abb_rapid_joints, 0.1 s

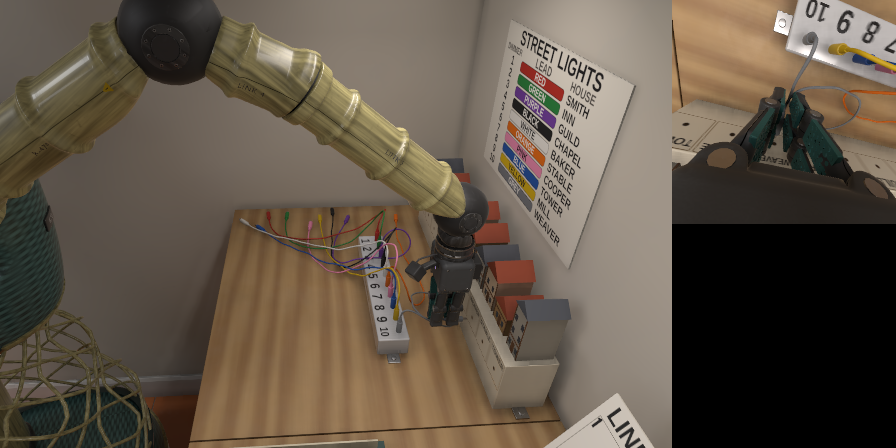R joints 129 12 -3 77 -5 -49 6, 886 -386 85, 2 1 -100, 25 97 1, 10. Torso joints 558. Base. Camera 483 -939 718, 27 79 -55, 95 -32 1
MoveAbsJ [128.6,11.9,-3.4,77.3,-5.5,-49.3,6.3], vmax, fine, tool0;
g_MoveTo 9.6;
Set_torso [557.9];
Set_base [0.0,0.0,0.0];

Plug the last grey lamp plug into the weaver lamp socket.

MoveAbsJ [128.0,11.9,-3.3,76.3,-5.4,-49.6,6.3], vmax, fine, tool0;
g_MoveTo 0.3;
